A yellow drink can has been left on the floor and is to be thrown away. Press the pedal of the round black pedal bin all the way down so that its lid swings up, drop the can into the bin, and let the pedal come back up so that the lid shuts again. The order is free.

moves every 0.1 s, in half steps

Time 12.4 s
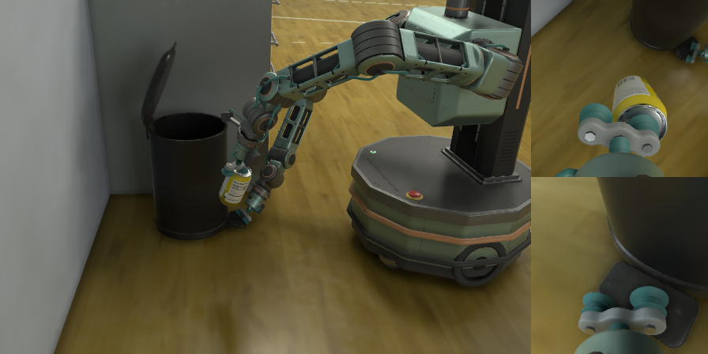C526 R483743656444567450432497573040e540642712 L481657580465590526578513561000e556568537

L470436570518490524500
L470438570521488525500
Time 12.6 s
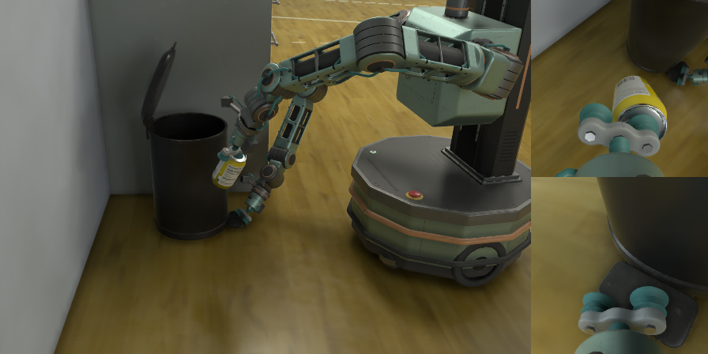C526 R483743656444567451432497573040e540642712 L478650588457585531575514565000e556566537

L470438573522488526500
L467440576523490525500
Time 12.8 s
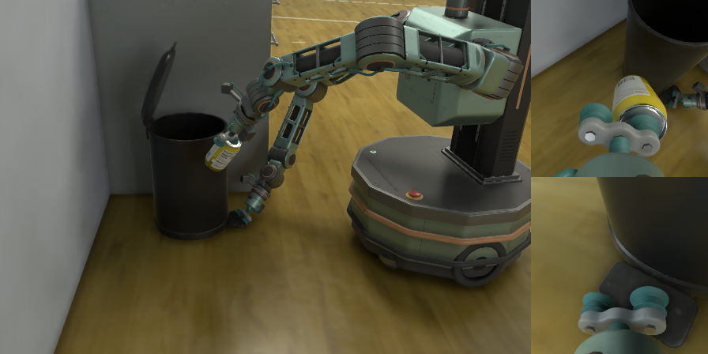C526 R483743656444567451432497573040e540642712 L474643596449577537572514568000e557565537

L467446578522490523500
L465454580521490522500
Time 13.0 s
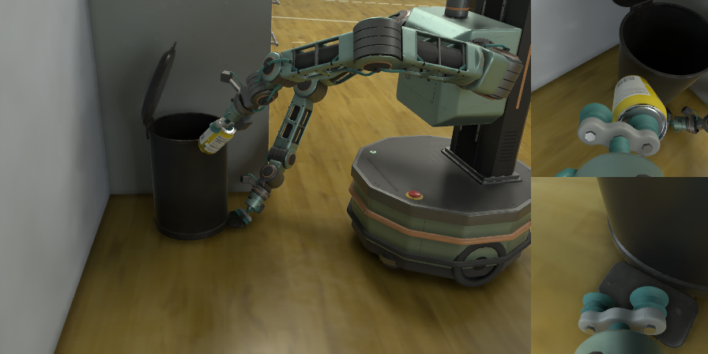C526 R483743656444567451432497573040e540642712 L470636605442570543569513571000e556566538

L464460584521490519500
L462474588518488513500
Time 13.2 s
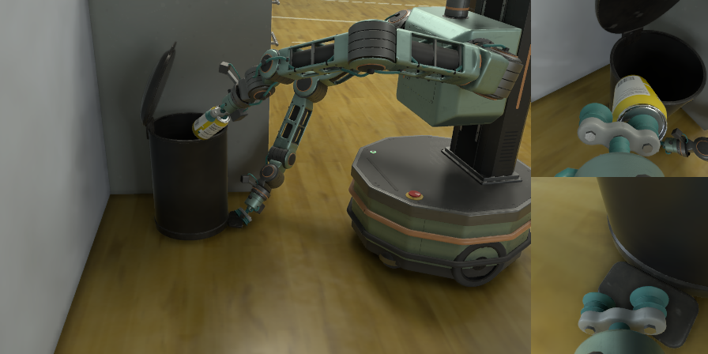C526 R483743656444567451432497573040e540642712 L466632614437562547566511574000e554568542

L462494591513490507500
L464516592508490503500
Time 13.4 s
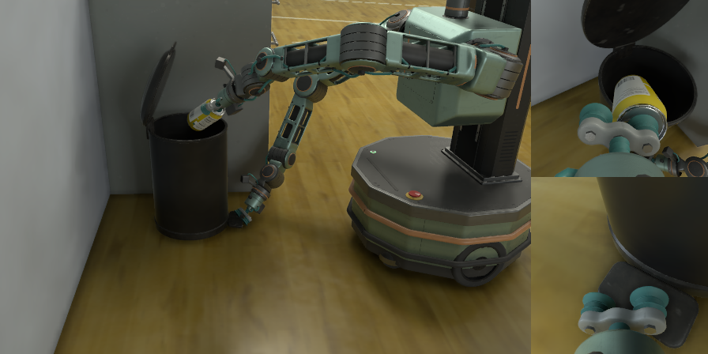C526 R483743656444567451432497573040e540642712 L462632624436559548564508576000e551570549

L464534590506490500500
L465550583504490499500
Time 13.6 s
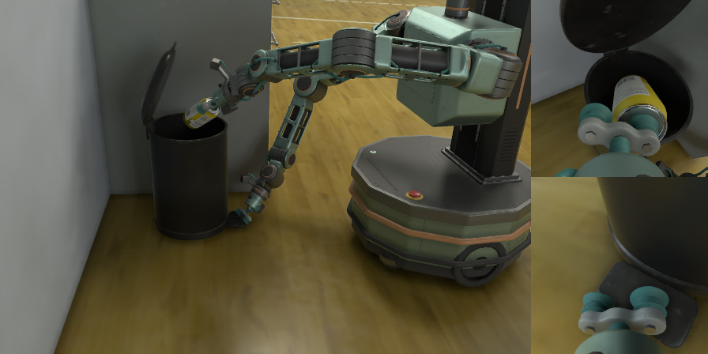C526 R483743656444567451432497573040e540642712 L458636634435559549563505578000e548575558

L468562577504490499500
L471564566503490497500
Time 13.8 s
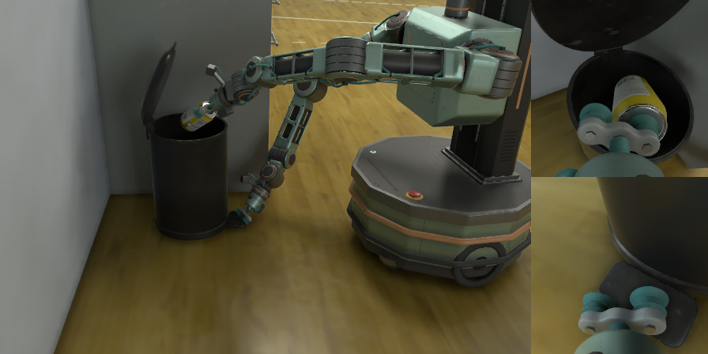C526 R483743656444567451432497573040e539642712 L455642642435558549561502579000e546582568

L476560553
L483548538499494501500
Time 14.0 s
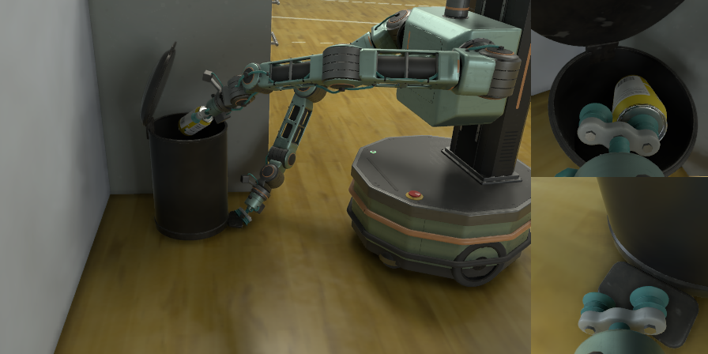C526 R483743656444567451432497573040e539642712 L453648647435559549561501580000e545588577

L489532524
L495520513
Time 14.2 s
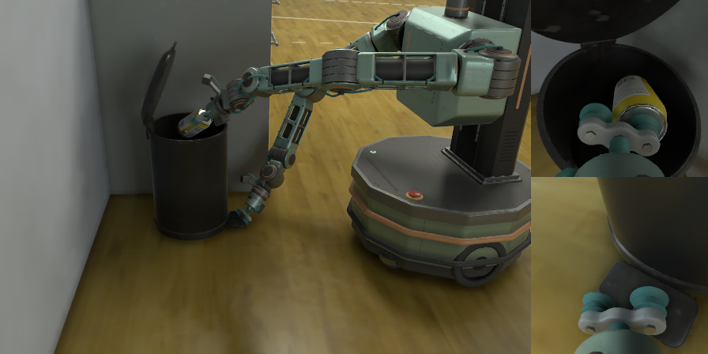C526 R483743656444567451432497573040e539642712 L452650649435558549560501580000e545592581

hold
L497506500
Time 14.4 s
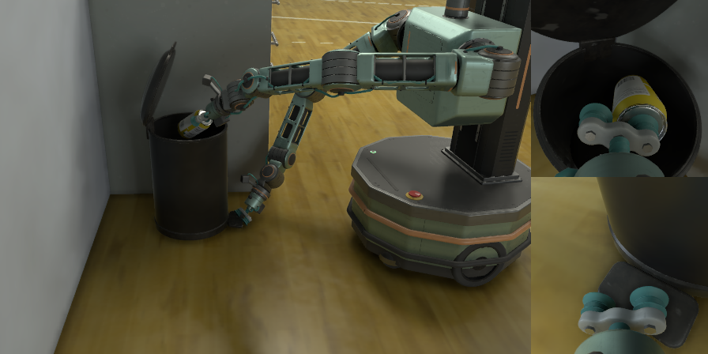C526 R483743656444567451432497573040e540642712 L452650650435558548560501580000e545592582

L497506500497494500500
hold
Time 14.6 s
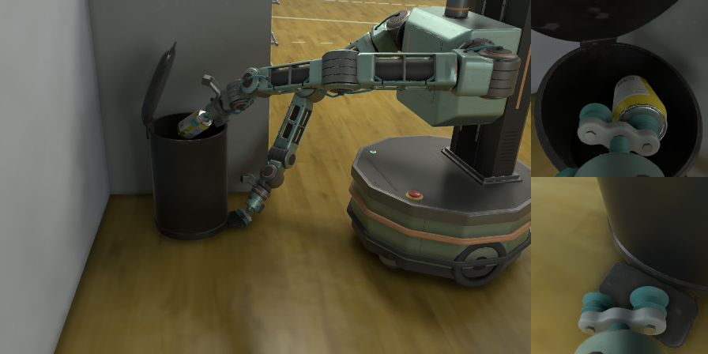C526 R483743656444567451432497573040e540642712 L452650650435559548560501580000e545592582

hold
L497504500501500499530
